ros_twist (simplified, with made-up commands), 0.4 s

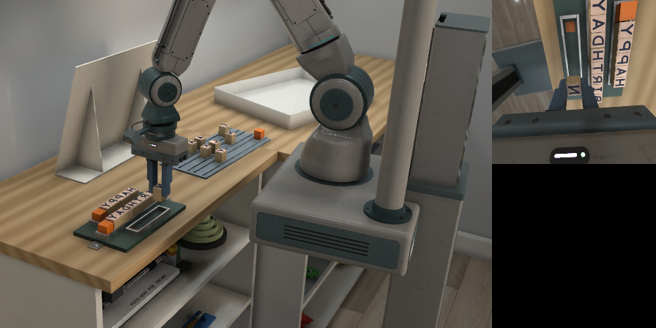R 399 135 875, 0 0 -100, 99 -13 0, 21. Base. Camera -176 1294 1505, 29 -87 -40, -94 -34 5

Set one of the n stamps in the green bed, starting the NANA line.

twist: {linear: {x: 0.002, y: -0.008, z: -0.062}, angular: {x: 0.00, y: 0.00, z: 0.00}}
gripper: {position: 0.011}
cmd_vel: {linear: {x: 0.000, y: 0.000}, angular: {z: 0.000}}
